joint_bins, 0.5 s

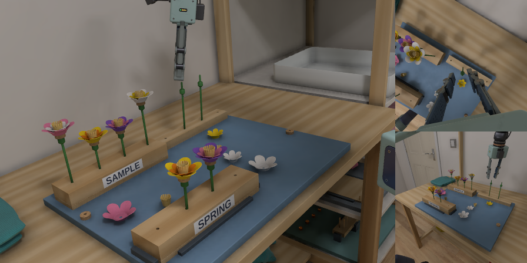R joints -8 62 19 41 -9 72 -51, 704 222 206, 5 17 -98, 94 -34 -1, 38. Torso joints 367. Base. Camera -259 545 470, 86 -32 -40, -38 -92 -10

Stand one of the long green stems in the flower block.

130 132 127 135 128 118 127 69 128 128 128 128
